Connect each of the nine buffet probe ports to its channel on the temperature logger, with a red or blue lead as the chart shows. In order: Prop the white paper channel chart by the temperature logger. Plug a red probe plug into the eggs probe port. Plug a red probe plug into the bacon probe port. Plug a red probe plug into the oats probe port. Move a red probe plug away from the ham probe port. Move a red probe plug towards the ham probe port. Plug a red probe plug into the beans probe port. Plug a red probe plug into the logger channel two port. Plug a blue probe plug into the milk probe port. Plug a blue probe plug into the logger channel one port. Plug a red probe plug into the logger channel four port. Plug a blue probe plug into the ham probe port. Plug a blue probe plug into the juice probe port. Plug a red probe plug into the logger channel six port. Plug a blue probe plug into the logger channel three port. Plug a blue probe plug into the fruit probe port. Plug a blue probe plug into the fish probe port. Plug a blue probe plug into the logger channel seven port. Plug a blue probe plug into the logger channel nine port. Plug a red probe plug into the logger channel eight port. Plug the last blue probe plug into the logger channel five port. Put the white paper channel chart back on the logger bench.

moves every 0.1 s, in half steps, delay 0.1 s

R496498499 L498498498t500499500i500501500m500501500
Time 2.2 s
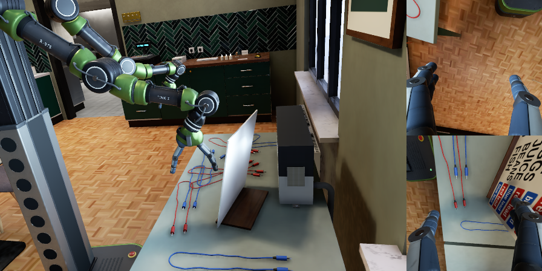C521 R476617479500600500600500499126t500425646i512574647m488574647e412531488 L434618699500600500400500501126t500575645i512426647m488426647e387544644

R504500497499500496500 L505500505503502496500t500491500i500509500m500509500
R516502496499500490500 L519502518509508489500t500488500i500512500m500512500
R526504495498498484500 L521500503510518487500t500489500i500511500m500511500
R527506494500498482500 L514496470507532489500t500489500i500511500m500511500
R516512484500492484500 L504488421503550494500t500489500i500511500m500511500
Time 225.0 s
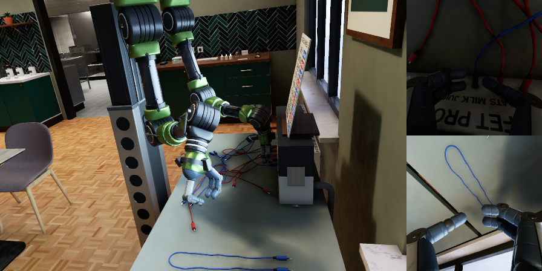C521 R486617425513599491564498577024t500479629i512520630m488520631e447592512 L551652550508599487531510594024t500521630i512480631m488480631e483589606

L506374576499508494500
L515370589499508494500
L522374604499510494500
L527386615499512494500
L534410632501512494500
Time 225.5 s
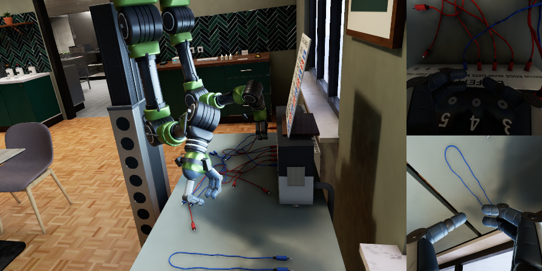C521 R486617425513599491564498577024t500479629i512520630m488520631e447592512 L553629563511598485536510593024t500521630i512480631m488480631e478590613

L539440643501514494500
L542484648501514494500
L542524647503514493500
L539566635503512495500
L536596621503510495500
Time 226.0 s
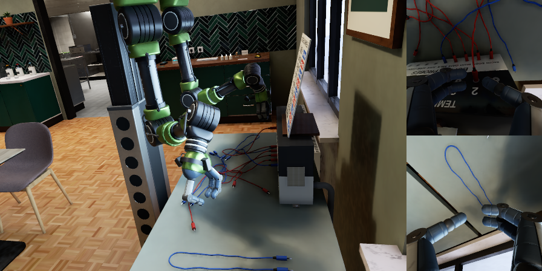C521 R486616426513599491564498577024t500479629i512520630m488520631e447592512 L561621593513598483546509588024t500521630i512480631m488480631e471592622

L531620606503508497500
L528632590502508498500
L522636575502506500500
L517628560502506500500
L510606539
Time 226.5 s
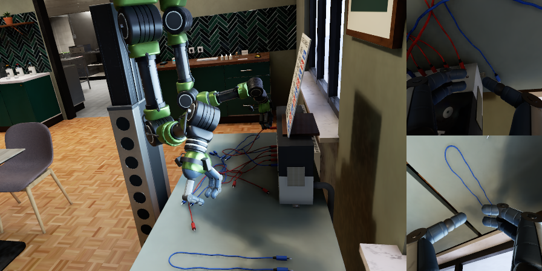C521 R486616426513599491564498577024t500479629i512520630m488520631e447592512 L567642611513598484551508586024t500521630i512480631m488480631e467592624

L507580521
L502552510
L499530504
hold
L498506502
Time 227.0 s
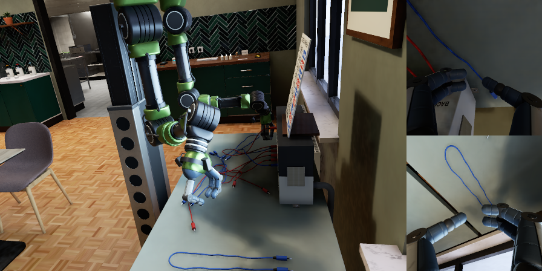C521 R486616426513599491564498577024t500479629i512520630m488520631e447592512 L569658616512598484552507585024t500521630i512480631m488480631e468592623

hold
hold
hold
hold
L510520492
L521540485
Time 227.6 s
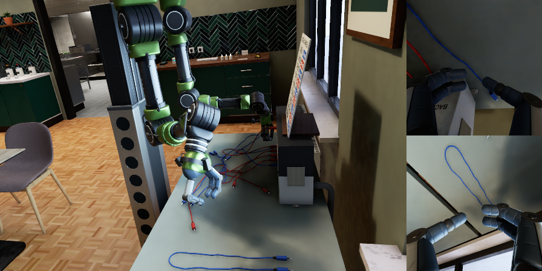C521 R486616426513599491564498577024t500479629i512520630m488520631e447592512 L569658617513598484552507585024t500521630i512480631m488480631e468592623

L523552485
L520554488
L509552492
L503544497
L500530500
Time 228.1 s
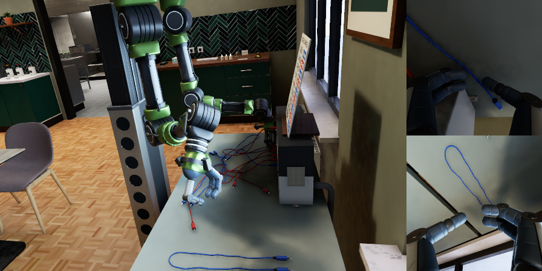C521 R487617426513599491564498577024t500479629i512520630m488520631e447592512 L573668614512598484552507585024t500521630i512480631m488480631e474591622

Li500500501
L496520501t500501501
hold
Lt500502502i500501503
hold
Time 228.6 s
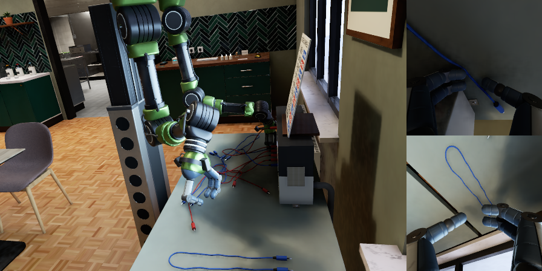C521 R486617425514599491564498577024t500479629i512520630m488520631e447591512 L573669614513598485552506585024t500520628i512479629m488480631e475591622

Lt500499502i500498503m500504500
Lt500497502i500498502m500505500
Lm500505500
Lt500497502m500505500
Lt500497502i500498503m500505500
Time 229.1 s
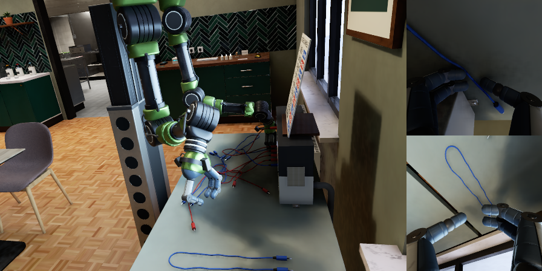C521 R486617426514599491564498577024t500479629i512520630m488520631e447592512 L573669614513598485553506585019t500517628i512478628m488485631e475591622

Li500498503m500505500
Lt500498502m500505500
Lt500498502m500505500
Lt500498502m500505500
Lt500498502i500497503m500505500
